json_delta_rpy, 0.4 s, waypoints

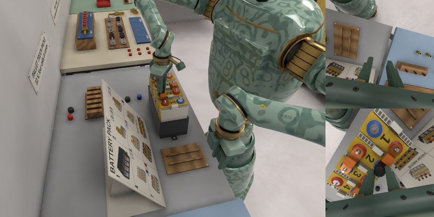R 373 -95 202, 0 -1 -100, 74 68 0, 25. L 364 301 216, 0 0 -100, 17 99 0, 32. Base. Camera 675 588 772, -30 -67 -68, -91 40 1

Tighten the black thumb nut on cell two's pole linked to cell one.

{"right": {"position": {"x": -0.7, "y": -0.6, "z": -0.4}, "rotation": {"roll": 0.9, "pitch": 0.1, "yaw": -55.4}, "grip": 0.00}, "left": {"position": {"x": 0.7, "y": -0.7, "z": 0.7}, "rotation": {"roll": 0.3, "pitch": -0.2, "yaw": 0.2}}, "base": {"forward": -0.4, "left": -0.1, "turn_left": 0.0}}
